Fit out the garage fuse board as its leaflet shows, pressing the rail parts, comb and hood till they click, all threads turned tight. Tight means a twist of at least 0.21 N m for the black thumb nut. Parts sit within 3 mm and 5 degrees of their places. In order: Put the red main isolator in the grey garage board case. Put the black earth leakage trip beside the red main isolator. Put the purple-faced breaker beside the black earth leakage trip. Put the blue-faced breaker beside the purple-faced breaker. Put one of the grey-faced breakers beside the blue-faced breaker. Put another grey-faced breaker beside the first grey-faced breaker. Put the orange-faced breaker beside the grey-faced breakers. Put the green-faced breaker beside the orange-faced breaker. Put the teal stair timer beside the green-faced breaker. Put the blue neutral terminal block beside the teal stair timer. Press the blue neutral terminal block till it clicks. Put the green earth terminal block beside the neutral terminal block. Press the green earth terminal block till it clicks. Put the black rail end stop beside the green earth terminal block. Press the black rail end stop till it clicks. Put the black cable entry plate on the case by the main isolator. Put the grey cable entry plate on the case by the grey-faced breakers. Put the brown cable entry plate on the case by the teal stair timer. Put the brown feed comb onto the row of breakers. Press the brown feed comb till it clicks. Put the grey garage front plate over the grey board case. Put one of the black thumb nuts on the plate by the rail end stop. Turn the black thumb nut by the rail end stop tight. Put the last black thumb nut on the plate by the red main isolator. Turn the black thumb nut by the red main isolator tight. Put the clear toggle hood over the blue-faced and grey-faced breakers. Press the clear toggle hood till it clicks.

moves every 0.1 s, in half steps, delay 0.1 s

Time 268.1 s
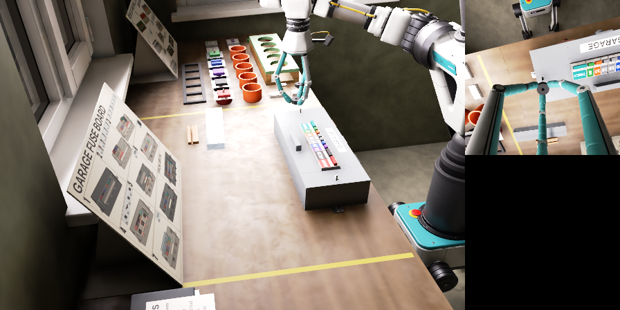C534 R537637520500600500441500419021t500484699i516508700m485508700e554586604

R514508498
R506510499
R504508498
R502506499
R502506499
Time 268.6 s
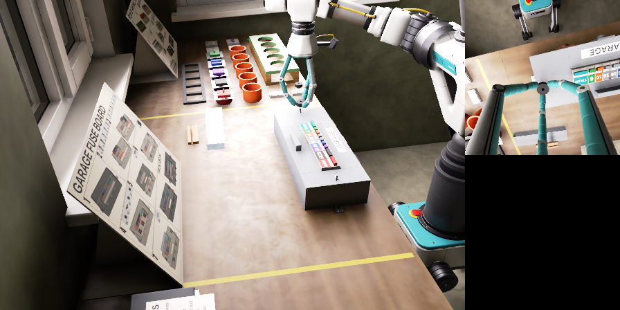C534 R539639519500600500441500419021t500484699i516508700m485508700e554587605

R502506499
R502506499
R502504499
R502504499
R504504498
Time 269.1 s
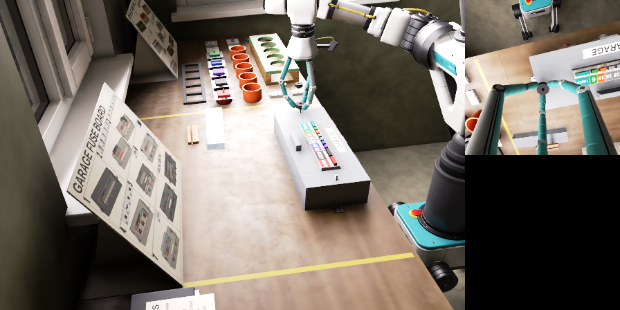C534 R539641520500600500441500419021t500484699i516508700m485508700e554588605

hold
hold
hold
R504500498500514500500t500502501i496499499m503499499
R503502496500532500500t500503501i494498498m504498498
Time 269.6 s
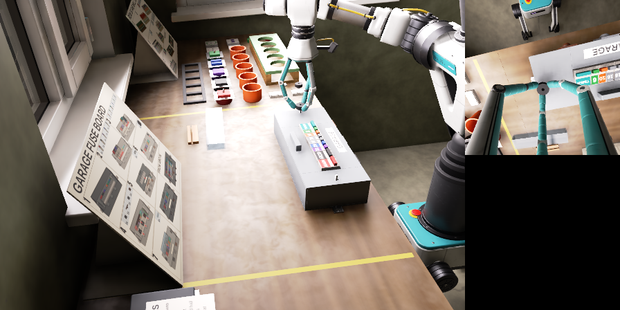C534 R539642520500600500441500420021t500484699i516509700m485508700e554589605

R503504496500570500500t500504500i491497497m506498497
R503506496500606500500t500506499i489495497m508496497e506490508
R503504496500630500500t500507497i487493496m510496496
R503502496500638500500t500508496i487492495m513495496e509478505
R503500496500640500500
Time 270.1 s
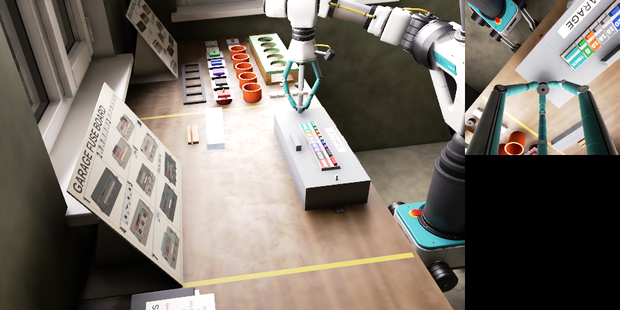C534 R539643519500600500403500475022t500484700i515510700m484509699e554587605

R503498496500640500500
R501498497500640500500t500501500i497498499m503498500e508480503
R501500497500640500500t500502501i495497499m504497500
R501498497500640500500t500503501i493495499m506495500
R501500497500640500500t500505500i490494498m508494499e509478500
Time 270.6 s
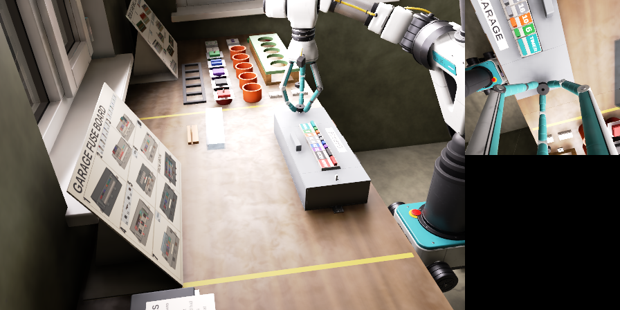C534 R539643519500600500432500574023t500483700i516509700m485509700e556581606

R501500497500640500500t500507498i488493497m510493497
R501500497500640500500t500508497i486493496m511492496
R499500498500640500500e512474503
R499500498500640500500
R499500498500640500500
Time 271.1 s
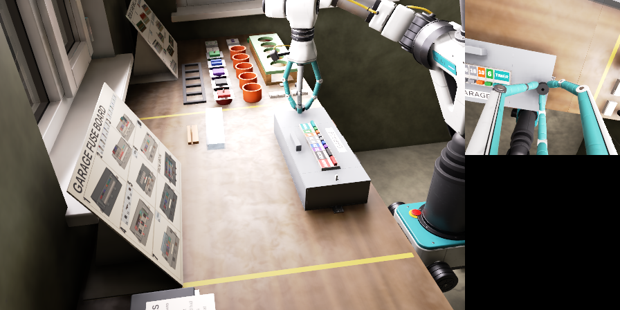C534 R539643519500600500533500594022t500483700i515509701m485508701e558576605

R501500497500640500500
R500500500502640499500e514470498
R500500500502640499500
R502500499501640502500
R502500499501640502500t500503498i496498497m504500497
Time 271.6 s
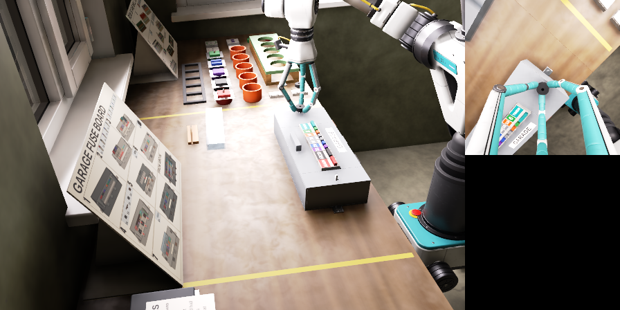C534 R539643519501600500599499516022t500483700i515509701m485507701e562568605

R503500501500640500500t500504498i495498497m504501497e517472498
R503500501500640500500t500506498i494498497m505502497
R503498501500642500500t500507498i491496497m507499497
R504498500500640500500t500508498i489495497m509497498e520466490
R505498497500640500500t500509498i487494497m511494498
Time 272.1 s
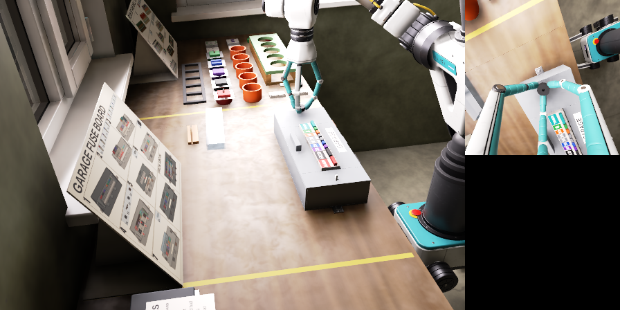C534 R539644520500600500560500420022t500484699i516509699m485510699e566561604

R505498497500632500500
R504498498500592500500
R504498498500546500500t500501500i497498500m503497500
R504498498500514500500i495496499m504496499
Rt500502499i493495498m506495498
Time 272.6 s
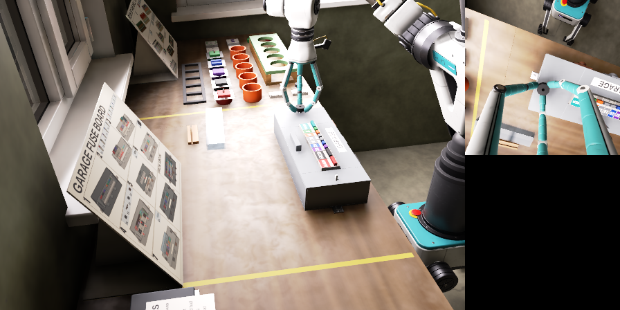C534 R539643520500600500491500400023t500483700i516509701m484509701e570554602

Rt500504499i490493497m509494497
R502500499t500499499i500500499m500500499
R502500499500496500500t500493499i506504499m495504499
R502500499500490500500t500492500i506504499m494505499
R502498499500476500500t500494500i505503499
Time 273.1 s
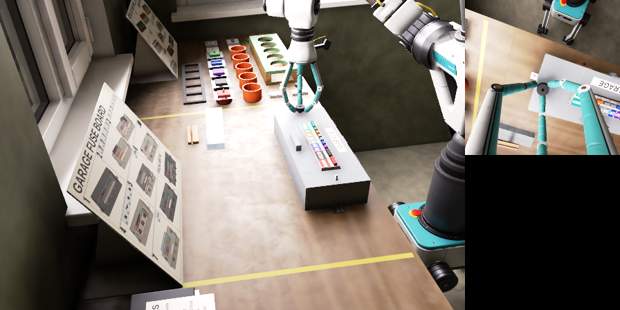C534 R539644520500600499492500400030t500478699i519511700m481511699e570555602

R501496497500458500500t500499500i501501500m499501500e493512503
R501496497500424500500t500501500m501499500
R501498497500392500500
R501500497500370500500
R502498499501364502500e478538510
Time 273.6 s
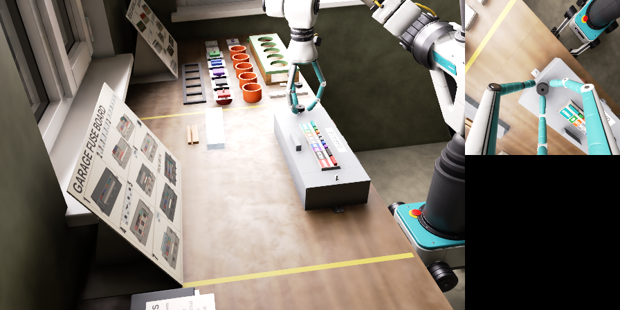C534 R539644519501600500553499415036t500476700i521512699m479512699e566560604

R501498497501362502500
R501496497500362500500
R501498497500362500500e479540508
R501500497500362500500
R503498496501360502500e483534506
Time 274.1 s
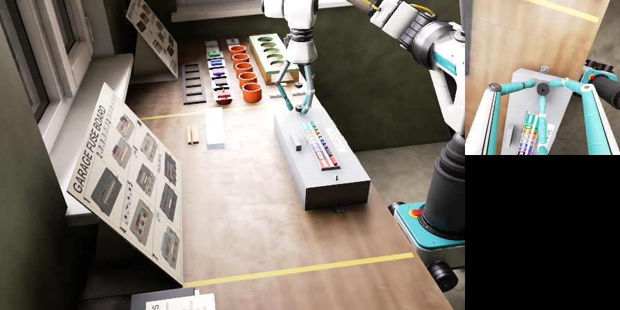C534 R539644519501600500600499494036t500476700i521512699m480512699e563566605

R504498498500360500500
R503498496500362500500e484532503
R504498498500362500500
R503498496500362500500e488528503
R504498498500360500500
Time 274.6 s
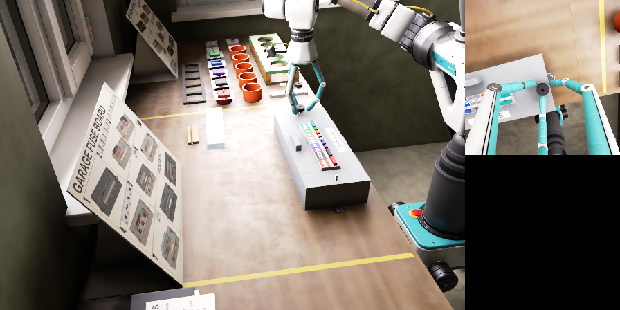C534 R539644519500600500553500585036t500476700i521512699m480512699e559573605

R504498498500362500500
R504498498500362500500e488532503
R504498498500362500500
R504496498500360500500
R504498498500360500500e490530503
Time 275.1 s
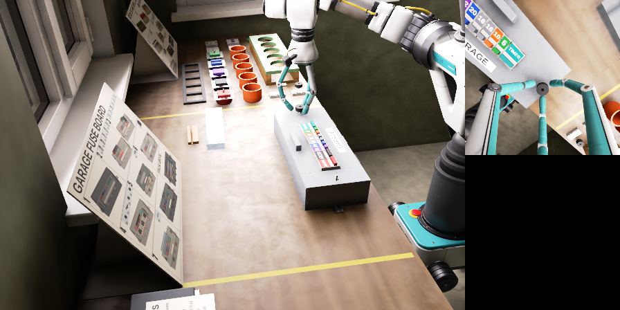C534 R539643519500600500451500587036t500476700i521512699m480512699e557579605

R502500499500362500500
R502498499500362500500e494524505
R504498500500362500500
R502498499500360500500
R502498499500360500500e494524501
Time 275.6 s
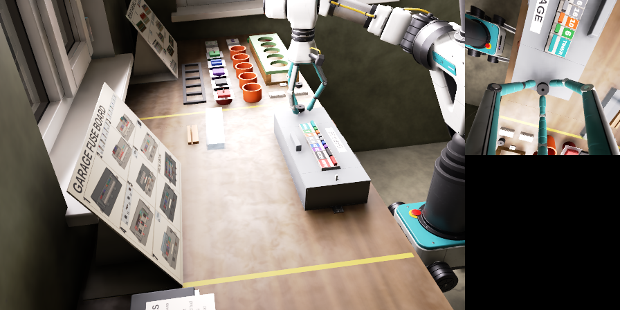C534 R539644519500600500400500498036t500476700i521512699m480512699e555585605

R502498499500362500500
R502498499500370500500
R502498499500410500500
R502498499500454500500
hold
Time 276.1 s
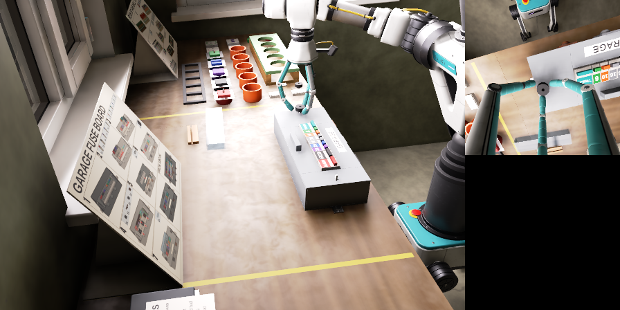C534 R539644520500600499440500420036t500476700i521512699m480512699e553590605

hold
hold
R501498497500504500500t500503500i498499500m502499500
R502498499501510502500t500505500i496497500m504498500
R502498499501522502500t500505500m504498500
R504498498500538500500t500505500i496498500m504498500e504492505
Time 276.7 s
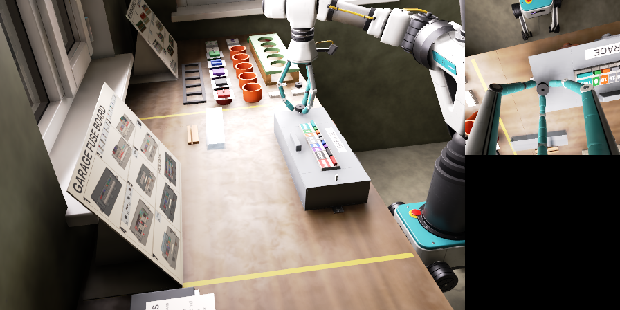C534 R539644520500600499440499420029t500480700i518511699m482511699e553590605

R503498496500574500500t500505500i496498500m504497500
R503498496500608500500i496498500m499500500
R503498496500630500500t500506498i493496498m507495498e507482505
R503498496500636500500t500515494i481490492m519489492
R501498497500638500500t500519493i476487490m524486490
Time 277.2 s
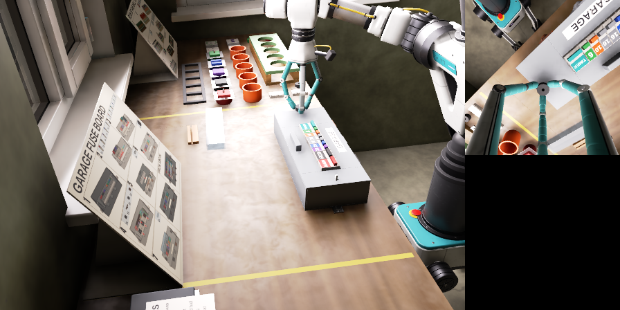C534 R539644519500600500402500478023t500483700i516509700m484509699e555586606

R501498497500640500500t500519493i476487490e508480503
R500496496500640500500
R500496496501640502500t500519493i475486489m524487490
R499496498500640500500t500522491i471484486m527486487e510476502
R499496498500640500500t500525490i468482484m531484485
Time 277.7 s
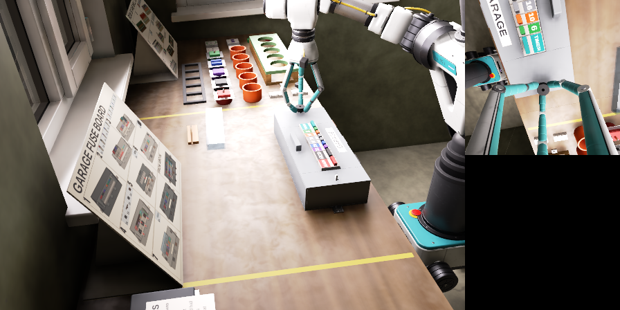C534 R539644519500600500434500575020t500485699i515509699m485508699e556580605

R499496498500640500500t500526489i467481483m533483484
R499496498501640502500
R498496501501640502500t500525490e512474503
R498496501501638502500
R501496502500638500500
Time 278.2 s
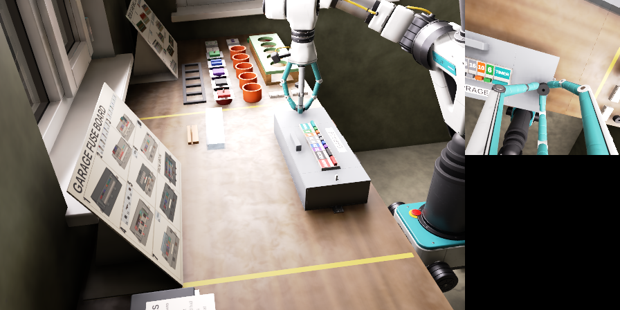C534 R539644519500600500535500594020t500485698i515509699m486508699e559574605

R501496502500640500500e515472504
R501496502500640500500
R502496504500640500500
R504496503500640500500e514474498
R504496503500640500500i467480483m533484484
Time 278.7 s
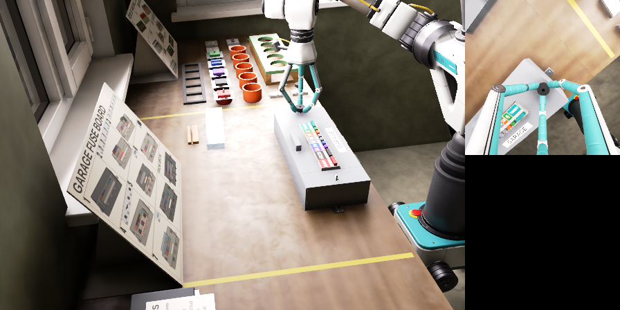C534 R539644519500600500599500514020t500485698i515509699m486508699e562568605

R505496502502638499500e519466498
R504496500502638499500
R504496500502640499500
R504496500500640500500e522462491
R506496499500640500500
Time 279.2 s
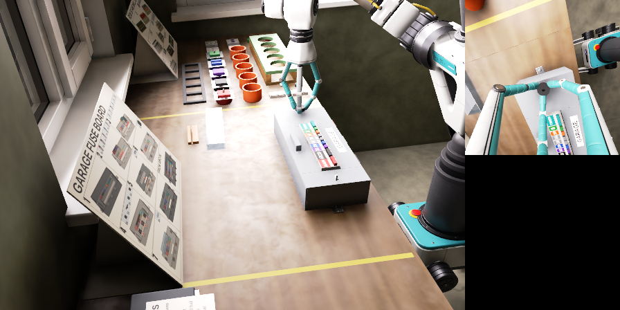C534 R539644519501600500568499427020t500485698i516508699m486509698e565562604

R506496499500632500500
R505496497500592500500
hold
hold
hold
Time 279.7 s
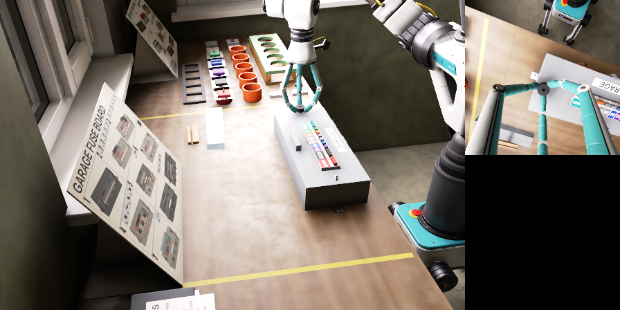C534 R539644520500600499491499400020t500485698i516508699m486509698e570555602

Rt500524490i466482483m532484485
Rt500518493i473486488m524487489
R505496497500496500500t500506498i491495497m509496497
R505496497500490500500t500499500i501500500m499500500
R504496498500476500500t500499500m499501500
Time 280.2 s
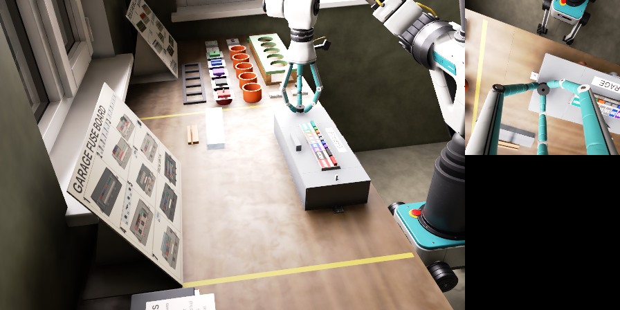C534 R539644520500600499492499400022t500484698i516509699m485509699e570555602

R504496498503456501500t500499500i502501500m499501500
R501498497501422502500t500499500i502501500m500501500
R501498497500390500500t500497500i503501500m499502500
R501498497500370500500e477540513
R502498499500362500500t500498500
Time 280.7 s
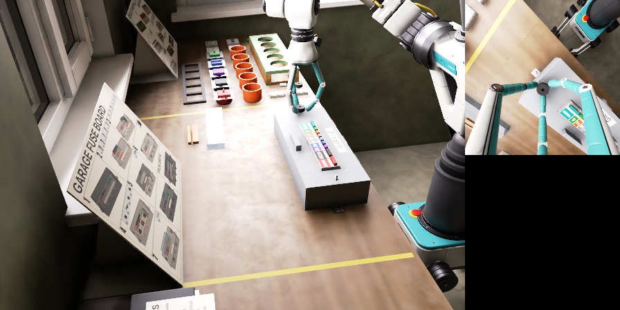C534 R539644520500600499543499410029t500481699i520510699m483511699e567559604

R501498497501362502500t500498500i500501500m498501500
R501498497500362500500t500497501i500501500
R499498498500362500500m498500500e479538503
R501498497500362500500
R503496496501360502500t500499500
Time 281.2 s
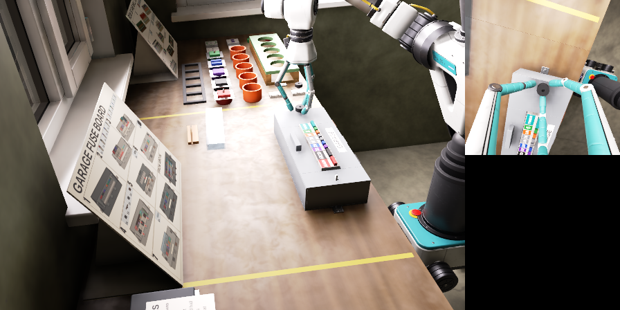C534 R539644519501600500600499494034t500477700i520511699m480512699e563567605

R504498498501360502500e485532505
R501498497500362500500
R503498496500362500500
R503498496500362500500e487528502
R504498498500360500500
